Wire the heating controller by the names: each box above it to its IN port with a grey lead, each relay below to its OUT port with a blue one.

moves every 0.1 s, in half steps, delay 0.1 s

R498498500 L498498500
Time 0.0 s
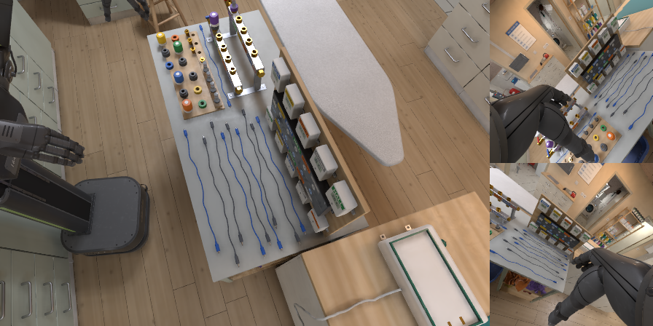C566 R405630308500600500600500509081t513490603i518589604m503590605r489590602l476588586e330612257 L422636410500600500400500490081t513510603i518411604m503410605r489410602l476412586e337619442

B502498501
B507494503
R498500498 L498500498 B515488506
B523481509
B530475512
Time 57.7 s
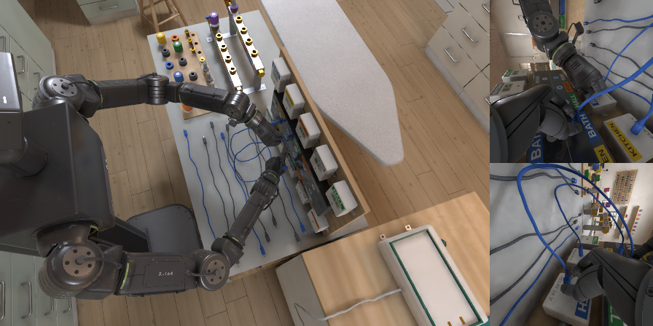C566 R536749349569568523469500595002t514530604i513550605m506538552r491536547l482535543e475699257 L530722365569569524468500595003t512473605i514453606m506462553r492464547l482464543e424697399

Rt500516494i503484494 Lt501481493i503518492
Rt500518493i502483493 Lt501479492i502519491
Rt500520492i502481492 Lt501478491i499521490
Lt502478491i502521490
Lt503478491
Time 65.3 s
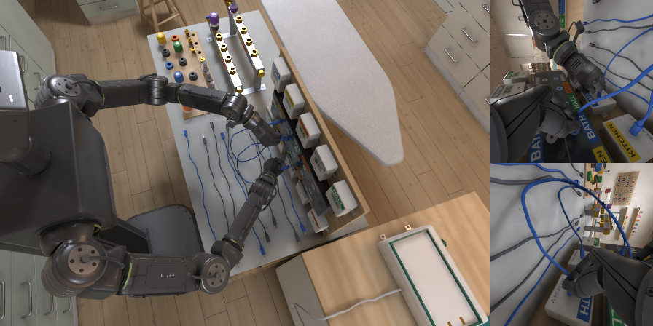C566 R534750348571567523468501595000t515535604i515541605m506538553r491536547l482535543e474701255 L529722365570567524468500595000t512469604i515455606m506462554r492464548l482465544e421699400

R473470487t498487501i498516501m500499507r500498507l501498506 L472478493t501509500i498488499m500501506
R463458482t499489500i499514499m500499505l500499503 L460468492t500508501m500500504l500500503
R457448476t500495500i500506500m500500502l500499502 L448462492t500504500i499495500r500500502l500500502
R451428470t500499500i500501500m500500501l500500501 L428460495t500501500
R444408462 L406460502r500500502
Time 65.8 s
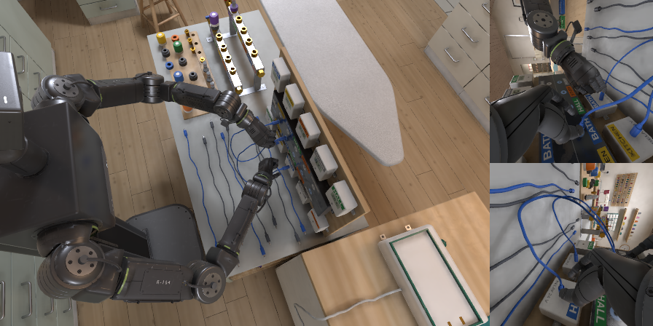C566 R529743346571567524468501595013t513521604i513558605m506536562r492534555l482533549e472702249 L523718364571567524468500595013t512478605i513443605m506464562r492465553l482467549e418699403

R442388455500502500500i500498500e493492438 L391470523i500501500
R442380449500504500500e495488440 L386486545500496500500
R447392438500518500500 L395500561500482502500r500501501
R455412428500532500500 L407508568500468502500
R460440414500544500500 L419512570500456500500
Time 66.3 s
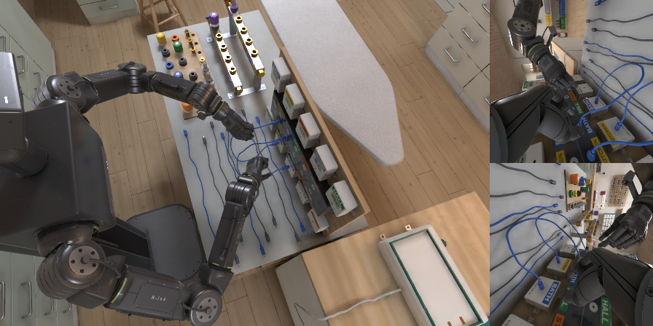C566 R518723337571567522471501596012t513522605i513557605m506536562r492534555l482533550e470701236 L502713369570567526465500594012t513478604i512443605m506463562r492466555l482467550e401698413

R464462402500550500500 L425512571500450500500
R467484393500552500500 L427514573502448500500
R473502389500554500500 L431516577502448500500e424510495
R485516391500554500500 L440522581502448500500e431514489
R501528394500552500500 L454530584500448500500
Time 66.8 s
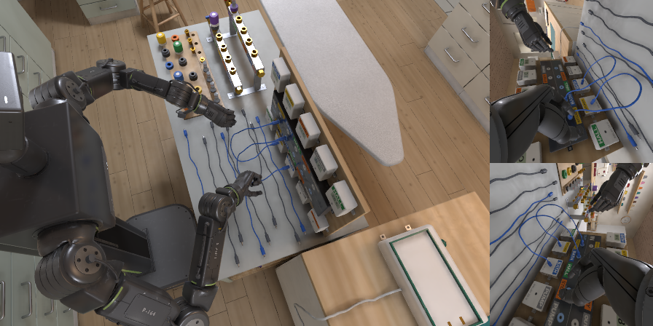C566 R511715317574567498503500600012t513522605i513557605m506536562r492534555l482533550e462705225 L487716385558567547437500578012t513478604i512444605m506463562r492466555l482467550e383698416

R524538403500552500500 L478542583500448500500
R546546414500552500500 L506552580502448500500
R569552429500554500500 L537558566502446502500
R584556446498552500500 L562562551502446502500
R594556462498552500500 L580562533500446500500
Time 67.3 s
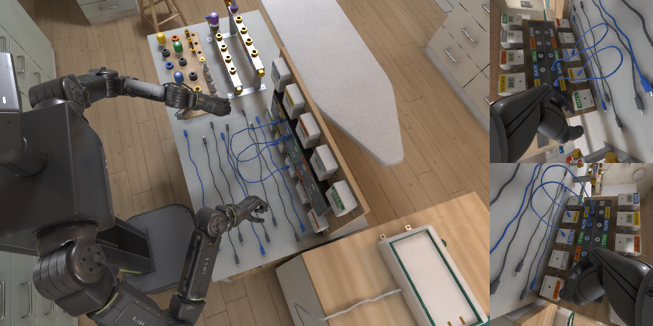C566 R516723297569567472538500593012t513522605i513557605m506536562r492534555l482533550e453708219 L483724402538567564414500551012t513478604i512444605m506463562r492466555l482467550e378705410

R599558474498552500500 L587562518500448500500
R597562482500552498500 L588564502502448500500
R593566486500550498500 L584568490502450500500
R582572488500548498500 L573568477502452500500
R566572491500542500500 L559566467502458500500
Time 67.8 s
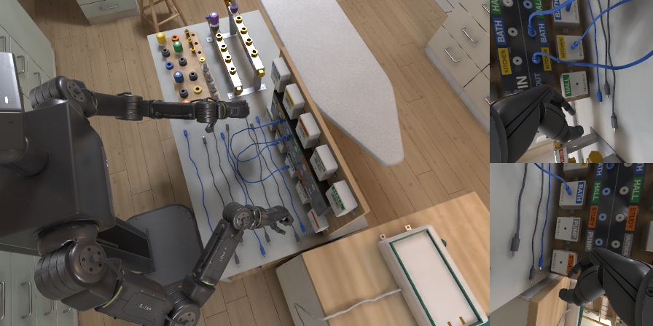C566 R536735291554567449569500573012t513522605i513557605m506536562r492534555l482533550e456713233 L499738407511567573401499516012t513478604i512444605m506463562r492466555l482467550e398717392

R544570494500532500500 L542556462502468500500
R526560497500522500500 L528546465500480500500
R512540499 L515528473500490500500
hold
hold
